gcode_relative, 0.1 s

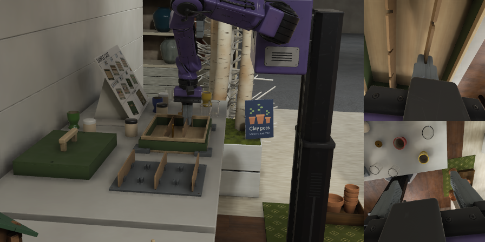R 340 -421 321, 0 0 -100, 0 -100 0, 94. L 349 89 64, 0 0 -100, -100 2 0, 3. Base. Camera 222 1701 533, 9 -96 -28, -100 -10 2

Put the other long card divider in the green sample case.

T2 G91 G1 X-1.4 Y-0.1 Z-0.5 A0.0 B0.0 C0.0 S0.4
